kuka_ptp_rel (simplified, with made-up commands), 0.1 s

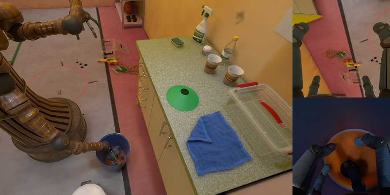R joints 60 38 -124 47 18 -27 -102, 570 -443 52, 34 -17 -92, -84 39 -38, 25, tips 0 -32 186, 58 0 179, 0 12 179, -58 0 179. L joints -34 104 79 126 -97 -95 -67, 534 425 877, 18 -7 -98, -89 -44 -14, 195, tips 0 110 179, 110 0 179, 0 -110 179, -110 0 179. Torso joints 43. Camera 569 -954 1607, 24 58 -78, 95 -30 7

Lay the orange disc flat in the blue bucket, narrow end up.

R: PTP_REL {A1 0.25, A2 1.07, A3 -1.02, A4 1.50, A5 3.67, A6 -1.19, A7 -2.00}
R: GRIP(28.5)
R: SET_thumb({thumb_x 0.0, thumb_y 3.1, thumb_z -1.6})
R: SET_middle({middle_x 0.0, middle_y 1.7, middle_z 1.5})
